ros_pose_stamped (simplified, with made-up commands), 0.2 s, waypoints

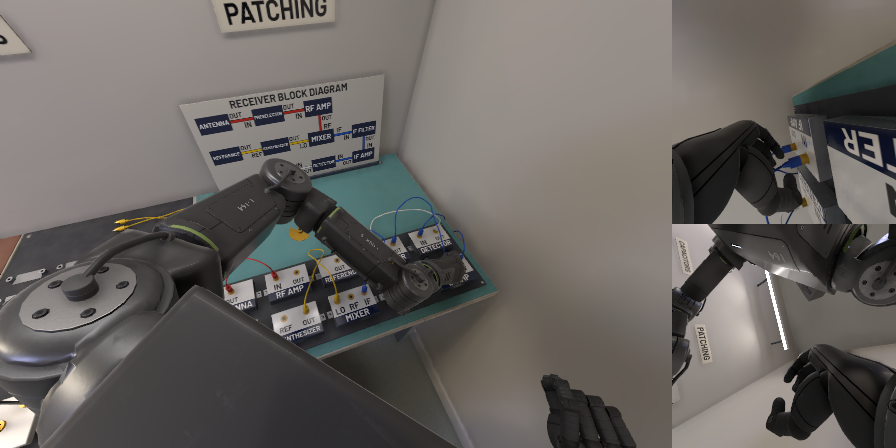R 278 -188 1086, 91 42 8, -24 35 91, 12, tips 14 22 90, 14 57 91, 5 36 63, -8 34 55, -18 33 50. L 493 -56 911, 79 20 -58, -29 95 -7, 13, tips 15 -22 91, 14 -57 91, 5 -37 65, -8 -34 55, -18 -33 50. Base. Head 29 53. Camera 117 34 1448, 53 29 -80, 48 -88 0
right_pose: {position: {x: 0.2777, y: -0.1880, z: 1.0860}, orientation: {x: 0.236, y: 0.636, z: 0.520, w: 0.519}}
right_gripper: {position: 0.0122}
right_thumb: {thumb_x: 0.0141, thumb_y: 0.0219, thumb_z: 0.0904}
right_index: {index_x: 0.0143, index_y: 0.0570, index_z: 0.0913}
right_middle: {middle_x: 0.0053, middle_y: 0.0364, middle_z: 0.0628}
right_ring: {ring_x: -0.0082, ring_y: 0.0338, ring_z: 0.0554}
right_little: {little_x: -0.0180, little_y: 0.0326, little_z: 0.0501}
left_pose: {position: {x: 0.4933, y: -0.0556, z: 0.9110}, orientation: {x: -0.147, y: 0.878, z: 0.037, w: 0.455}}
left_gripper: {position: 0.0129}
left_thumb: {thumb_x: 0.0146, thumb_y: -0.0217, thumb_z: 0.0907}
left_index: {index_x: 0.0143, index_y: -0.0569, index_z: 0.0914}
left_middle: {middle_x: 0.0052, middle_y: -0.0375, middle_z: 0.0645}
left_ring: {ring_x: -0.0083, ring_y: -0.0339, ring_z: 0.0554}
left_little: {little_x: -0.0183, little_y: -0.0328, little_z: 0.0499}
base: {forward: 0.0000, left: 0.0000, turn_left: 0.000}
head: {pan: 0.498, tilt: 0.926}

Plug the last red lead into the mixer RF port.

right_pose: {position: {x: 0.2771, y: -0.1879, z: 1.0861}, orientation: {x: 0.235, y: 0.636, z: 0.520, w: 0.519}}
right_thumb: {thumb_x: 0.0140, thumb_y: 0.0213, thumb_z: 0.0905}
right_index: {index_x: 0.0142, index_y: 0.0569, index_z: 0.0913}
right_middle: {middle_x: 0.0053, middle_y: 0.0364, middle_z: 0.0632}
right_ring: {ring_x: -0.0083, ring_y: 0.0340, ring_z: 0.0548}
right_little: {little_x: -0.0177, little_y: 0.0326, little_z: 0.0494}
left_pose: {position: {x: 0.4891, y: -0.0412, z: 0.9535}, orientation: {x: -0.159, y: 0.913, z: 0.039, w: 0.375}}
left_gripper: {position: 0.0131}
left_thumb: {thumb_x: 0.0143, thumb_y: -0.0211, thumb_z: 0.0908}
left_index: {index_x: 0.0142, index_y: -0.0567, index_z: 0.0914}
left_middle: {middle_x: 0.0053, middle_y: -0.0374, middle_z: 0.0635}
left_ring: {ring_x: -0.0084, ring_y: -0.0341, ring_z: 0.0550}
left_little: {little_x: -0.0179, little_y: -0.0327, little_z: 0.0495}
